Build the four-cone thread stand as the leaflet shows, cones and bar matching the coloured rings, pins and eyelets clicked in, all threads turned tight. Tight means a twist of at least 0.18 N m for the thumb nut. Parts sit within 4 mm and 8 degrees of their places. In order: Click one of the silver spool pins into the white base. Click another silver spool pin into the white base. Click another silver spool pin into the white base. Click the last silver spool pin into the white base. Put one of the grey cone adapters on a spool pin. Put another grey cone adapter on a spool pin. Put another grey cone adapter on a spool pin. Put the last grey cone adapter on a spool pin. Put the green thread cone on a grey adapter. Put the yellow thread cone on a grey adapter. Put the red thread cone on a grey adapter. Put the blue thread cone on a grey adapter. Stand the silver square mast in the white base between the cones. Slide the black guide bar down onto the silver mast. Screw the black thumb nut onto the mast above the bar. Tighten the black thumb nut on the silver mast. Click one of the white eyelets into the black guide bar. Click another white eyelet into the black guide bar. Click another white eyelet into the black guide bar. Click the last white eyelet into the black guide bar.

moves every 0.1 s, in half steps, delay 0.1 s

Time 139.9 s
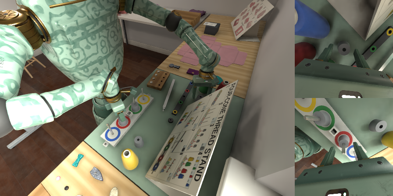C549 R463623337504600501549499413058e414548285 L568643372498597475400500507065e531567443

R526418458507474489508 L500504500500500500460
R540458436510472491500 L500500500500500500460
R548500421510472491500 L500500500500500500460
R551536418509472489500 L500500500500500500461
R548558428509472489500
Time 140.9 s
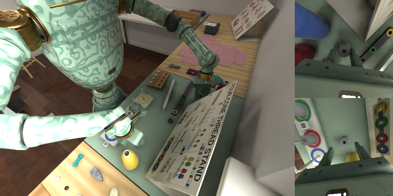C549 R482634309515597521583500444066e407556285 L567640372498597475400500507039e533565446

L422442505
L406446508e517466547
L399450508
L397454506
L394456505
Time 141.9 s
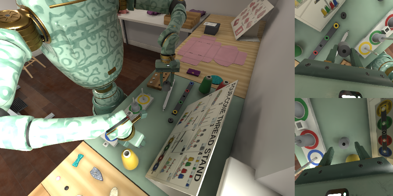C549 R482635309515597521583499444066e407557285 L515615374499597474400501506039e538552456

L392470506
L397478506
L405486506
L438504503
L469516502
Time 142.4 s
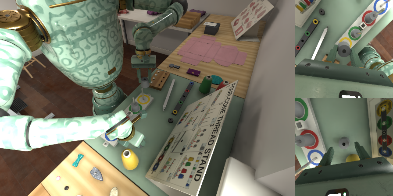C549 R482635309515597521583499444066e407557285 L490611374499597474400501506039e537550444

L488516502
L496510501
L498504501
hold
hold
R500500500 L500504500
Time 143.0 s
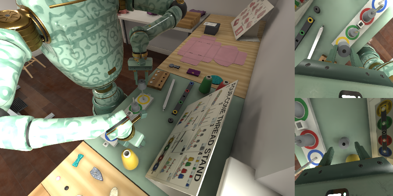C549 R482635309515597521583499444066e407557285 L488614375499597474400501507039e536552443

L500510500499500498500
L498516501
L498522501
L498534501
L500546500
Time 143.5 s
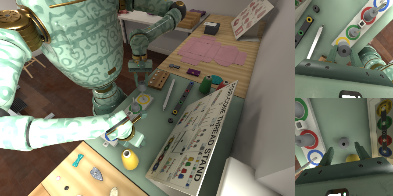C549 R482635309515597521583499444066e407557285 L488618374500597474400501507039e535556443

L500562500
L500572500
L501564502
L499548503
L498534501
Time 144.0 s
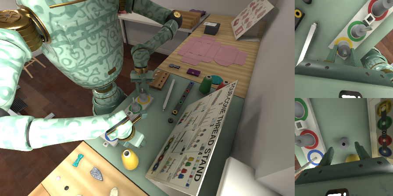C549 R482635309515597521583499444066e407557285 L489635375500597474400502507039e532567445

L498526501500500500519
L500514500
hold
hold
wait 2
R501518504 L501472508
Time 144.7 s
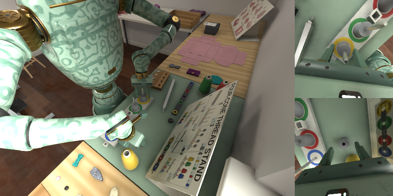C549 R482635309515597521583499444066e407557285 L488640374500597475400502507058e531570445

R504534507 L501442516
R505538509 L507418523
R505532509500498500500 L518408528
R501518504 L539408529
R501504502500500500460 L561418526
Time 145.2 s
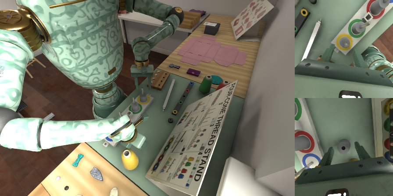C549 R483644310515597521583500444066e410562287 L491621380500597474400502507058e537555452

R500498500500500500460 L581436522503494501500
R500498500500500500460 L595450519506490500500
R498500501500500500490 L603464519508486499500
R498498501500500500490 L606474516510480499522
R498498501498500501490 L610484514511478501500
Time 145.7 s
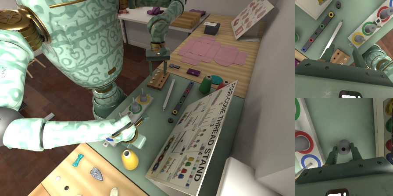C549 R483644310515597521583500444039e410562287 L516606386501598478400501498058e539543466

R500494500 L611490512511480501500
R499474503500498500500 L611496512511480501500
R492448502502494499500 L611500510510480499500
R473426509500490500500e471456482 L611506510510478499500
R454414515500486500500e456448481 L610512508511478501500
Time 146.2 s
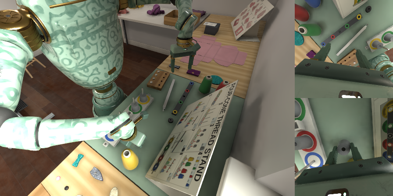C549 R482636311514597521585499447039e406556285 L546605390503599488402500479080e539541467

R440414522500484500500 L610516508509480501500
R430422525503484501500 L605520506509480501500
R423430527503484501500 L601528505511480501500
R419438529501484502500 L592534504509482501500
R421454528501484502500 L558538504506486500500
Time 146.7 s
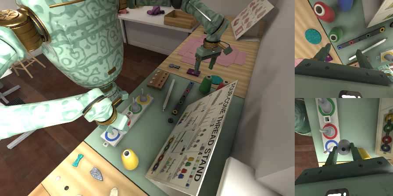C549 R464615317512597523591498459039e389545282 L574611392500600498408499460080e539545453

R429472527501486502500 L526538502
R451498518501490502500 L508524499501498497500
R477518507 L502508499
R492520502
R498510501
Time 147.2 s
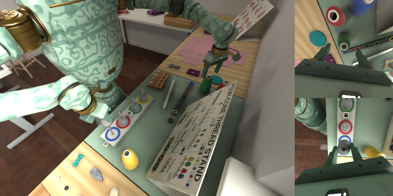C549 R451613321509597524595499467039e380544283 L580617393500600500410500456080e538548449

R499504503
hold
hold
hold
R497504499502500499500
R497510499
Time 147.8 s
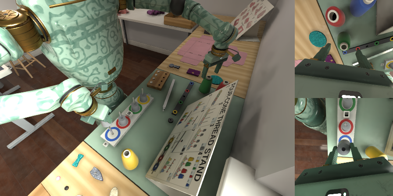C549 R451614322509597524595499467039e380545283 L580617393500600500410500456080e538548449

R497516499
R498522501
R498534501
R500546500
R500562500
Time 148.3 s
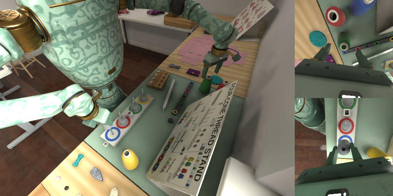C549 R451621321509597524594500467039e381548283 L580617393500600500410500456080e538548449

R500572500
R498562501e513522502
R498548501e515514501
R500534500
R498524501500500500519
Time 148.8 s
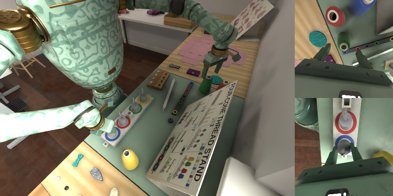C549 R451637321509597524595500467039e385554284 L580617393500600500410500456080e538548449

R498512501
R500504500
hold
hold
hold
R498472492498496501500 L498526501
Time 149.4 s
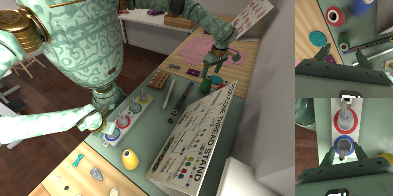C549 R451640321509597525595500467058e386555284 L580617393500600500410500456080e538548449

R500446481494490500500 L500552500
R512430465490482501500 L500558500
R527424449487472504522 L500552500500500500460
R543430438485468505500 L498530501500500500460
R555438431484468503500 L500508500499500498476
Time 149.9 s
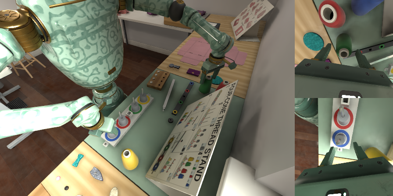C549 R455624312504598517599499483080e388547282 L580630393499600501410500456048e536555446

R563448429484468501500
R567458428483468499500
R564474433485470499500
R560492440487474498500 L498498501500500500490
R539514460489482497500 L493484498
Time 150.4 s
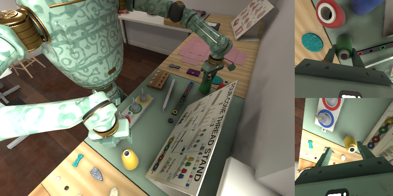C549 R472613294500600504599499513080e402544282 L580630393500600500410500456046e536555446

R515530482493490498500 L482464495
R501522497 L456452489e512464523
R498508501 L431452481
L412456476
L407460474
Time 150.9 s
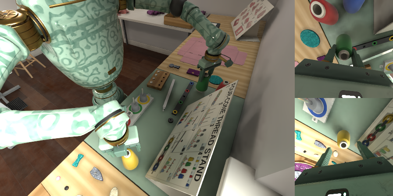C549 R475617290501600500598499519080e404547283 L569620389501600500410501456046e538547453

L405460472
L405462472
L404464470501500502500
L404466470
L402468471
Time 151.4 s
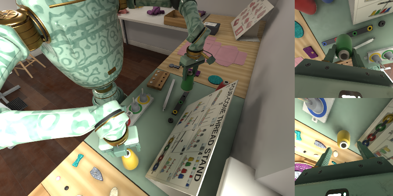C549 R475617290501600500598499519080e404547283 L544610381501600500410501456046e539540451

L405470472
L405470472
R500498500 L402470471
L404472470
L404474470
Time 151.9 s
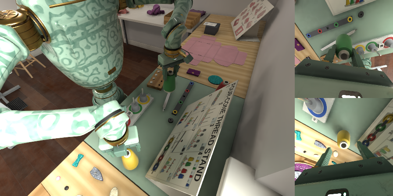C549 R475617290501600500598499519080e404547283 L518603372501600500410501456046e536533439

L404474470
L404476470
L404478470
L405482472500500500500
L409488473
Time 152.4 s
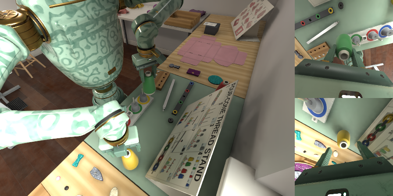C549 R475617290501600500598499519080e404547283 L492596363501600500410500456046e528526421

L418494474
L448506483
L477516495
L494516500
L498510501
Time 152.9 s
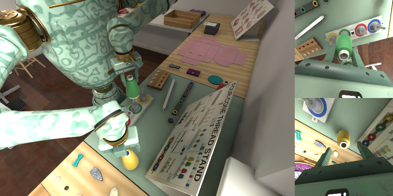C549 R475617290501600500598499519080e404547283 L477598359501600500410500456046e522526412

L497504499
hold
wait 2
L501498502
hold
L498504501
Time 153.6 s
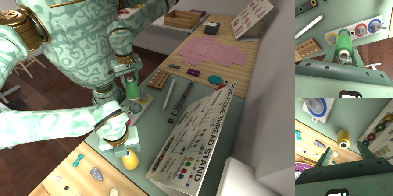C549 R475617290501600500598499519080e404547283 L477599359500600500410500456046e522527412

L498514501
L498534501498500501500
L500556500
L500568500
L498570501
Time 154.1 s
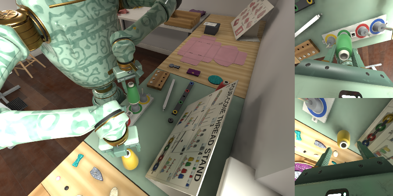C549 R475617290501600500598499519080e404547283 L477611358500600499410500456046e522535411

L499564503
L499554503
L498542501
L500530500500500500522
L501514502
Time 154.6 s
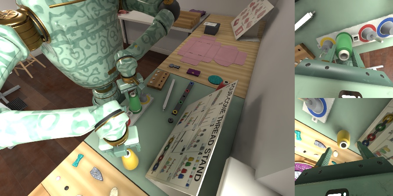C549 R475617290501600500598499519080e404547283 L477625358500600499410500456057e521545410

L501504502
hold
hold
hold
R498528501 L498472501
R498554501e509520503 L503444501e508466506
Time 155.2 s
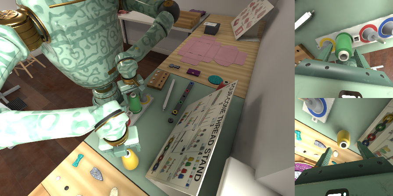C549 R475619290501600500598499519080e405548283 L477623358500600499410500456068e521543410

R498560501 L516426505497498499500e516452516
R499550498498500501460 L535422510495496497500e525444532
R500530500498502501460 L562434515492494496500e536452551
R499510503500502500460 L585454521492494494500e541470567
R501498502500500500488 L597470525492494494500
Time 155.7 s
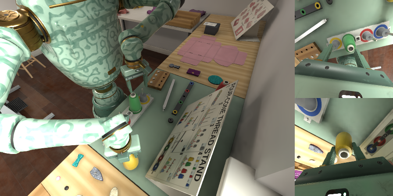C549 R475630289500600500598500518047e407552284 L490605362503600493412500453068e529532422

R500498500 L600480524490494495500
L603488525490494495500
R498496501 L603494525492494494500
R500478506 L603498525491492492500
R502456518 L603500525489492493512
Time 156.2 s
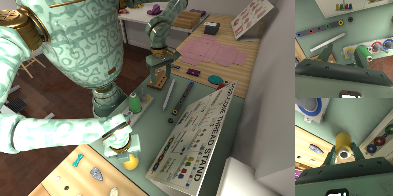C549 R475629290500600500598500519047e406551284 L518602369509598485415500447068e537532443

R507440546 L603502525489494493500
R510434570 L603504525491494492500
R511434585 L602506523491494492500
R513438591 L604508523491494492500
R513442597 L605510525491492492500
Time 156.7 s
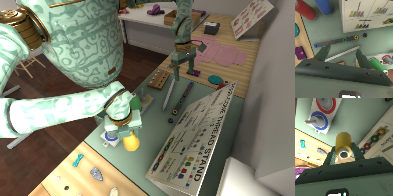C549 R478612308501600499598499518047e411543283 L547604376516596478418500442080e539537459

R513446597 L602510523489492493500
R513446597 L604512521489494493500
R515450596 L602516521491494492500
R514452601 L604518521491494490500
R514456601 L603520519491494490500
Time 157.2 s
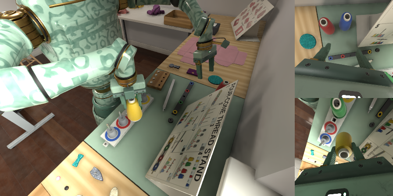C549 R482598335500600500598500518047e427534289 L575608383524593471422500438080e539543466

R515458603 L598522516491494490500
R515464604 L590526511491494492500
R516472606 L564530502494494494500
R515482603 L531528492
R513504597 L510518491
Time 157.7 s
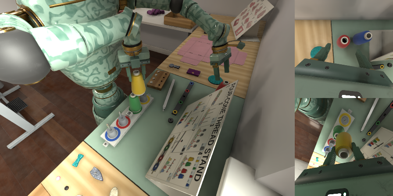C549 R486590363500600500598500519047e447525303 L595616386530590467425501434080e538550461

R511526585
R507538553
R502540520
R501528502
R500514500
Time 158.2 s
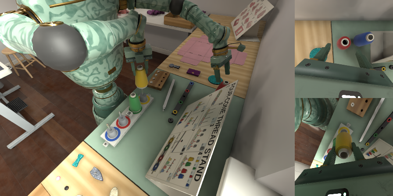C549 R488598376500600500598500518047e456530312 L596617385530589467425501434080e538551460

hold
hold
R500500500
hold
hold
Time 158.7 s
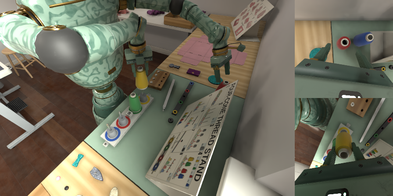C549 R488599376500600500598500519047e456531312 L596617385530589467425501434080e538551460

R498498501
R497502499
R497510497
R497528497502498499500
R497548499
R498562501
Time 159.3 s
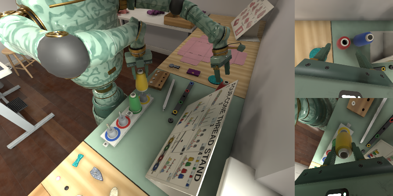C549 R487605375500600501598499519047e455536311 L596617385530589467425501434080e538551460

R498570501
R498568501
R498560501
R500546500
R500534500
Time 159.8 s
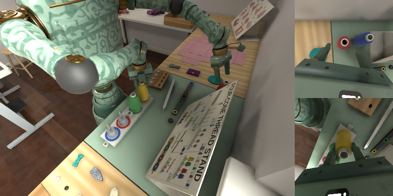C549 R488623375500600501598499519047e455548313 L596617385530589467425501434080e538551460

R498524501499500498521
hold
hold
hold
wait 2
R500472500 L504514494
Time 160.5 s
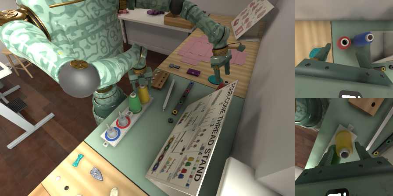C549 R487626375501600501598499519068e455550313 L596617385530589467425501434080e538551460

R499448498 L511532488
R499442485500498500500 L513544483497500499500
R501446470499492503500 L515546480
R504448442499486503500 L513540483
R506454416500482500500 L510528486500500500460
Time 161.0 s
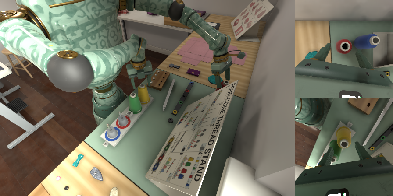C549 R488613370501600500597499523068e452540307 L599627381530589466425500434080e536558451

R506460401500480500500 L504514492500500500460
R506464397500480500500 L499504498499500498473
R507466399500480500500
R507470399498480501500 L501500502
R508470396498480501500
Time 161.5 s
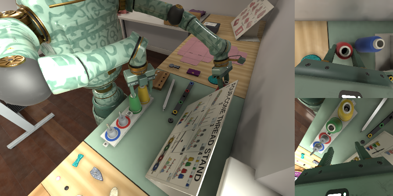C549 R490602343501600501591499541068e435536293 L600630380530589466425500434046e535559448

R509472398500482500500 L498496501
R509472398500482500500 L490480503502502499500
R506474397497480499500 L477460501500504500500e512468532
R506474397497480499500 L446448497501506502500
R506476403500480500500 L417448489501510502500
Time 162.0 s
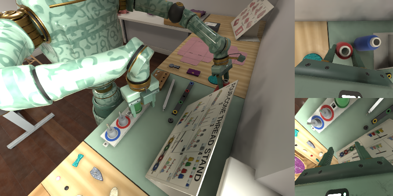C549 R492595314501600501582499557068e424535287 L596624380530589465424500435046e537553455

R505480418500484500500 L401454482500512500500
R504486442497490499500 L397460475499512503500
R501492470497494499500 L396464473499512503500
L394466472501512502500
L393470470500512500500
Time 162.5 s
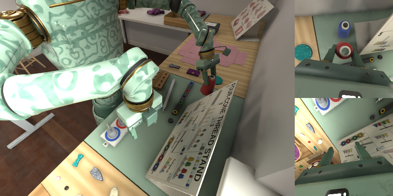C549 R493591298501600501575499566068e421536286 L570613373526589462417500444046e539547462

R501500502 L395472469500510500500e503480484
L395472467501510502500
L395472467501512502500
L396474467500512500500
L396476467500512500500
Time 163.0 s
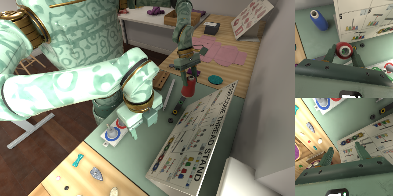C549 R493591298501600500575499566068e421536286 L542606364522589460412501452046e539543455

L396476467500512500500
L396478467500512500500
L396480467500512500500
L396480467500512500500
L396480467500510500500
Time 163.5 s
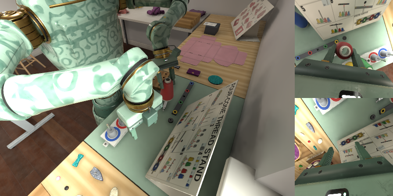C549 R493591298501600500575499566068e421536286 L514600354518589458407501462046e536539439

L398482466500510500500
L398482466498512501500e467480425
L396484467499512503500
L396486467501512502500
L398488466500512500500
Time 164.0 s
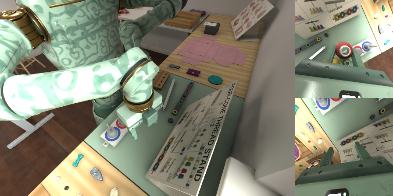C549 R493591298501600500575499566068e421536286 L485596344513589456404500472046e527535417

L400494465500510500500
L410500469500510500500
L439510480498508501500
L470518493498504501500
L491516499
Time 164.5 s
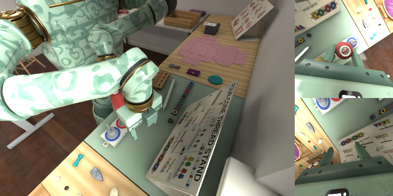C549 R493591298501600500575499566068e421536286 L464597336510589455402501480046e515536403

L496510499
hold
hold
hold
hold
hold
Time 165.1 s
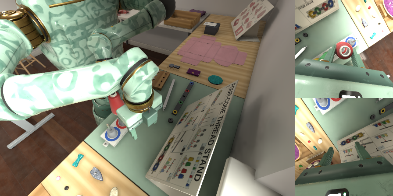C549 R493591298501600500575499566068e421536286 L463599336510589455402500480046e515537403

L498504501
L498514501
L498536501
L498556501
L500566500
L500568500
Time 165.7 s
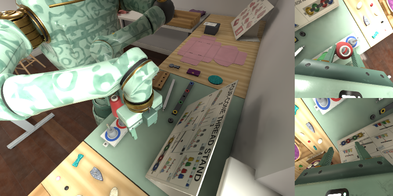C549 R493591298501600500575499566068e421536286 L463608336510589455402501480046e514545403

L499566503
L499554503
L499540503
L498530501500502500521
L500516500
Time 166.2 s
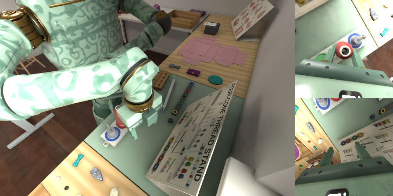C549 R493591298501600500575499566068e421536286 L463624336510589455402501480046e512555403

hold
hold
hold
hold
L496474514
L497448528500498500500
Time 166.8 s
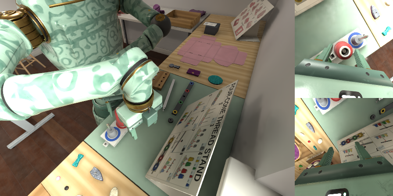C549 R493591298501600500575499566068e421536286 L463623337509589455402501481067e513554404

L513432540500494500500
L534428546500492500500
L563438545500490500500
L586454539502488499500
L600468535502486499500
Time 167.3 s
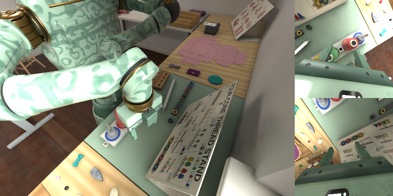C549 R493591298501600500575499566068e421536286 L475607348513589456404500474067e524541414

L605476531500486500500
L605482526500488500500
L609486525502488499500
L609492523502486499500
L607496520500486500512
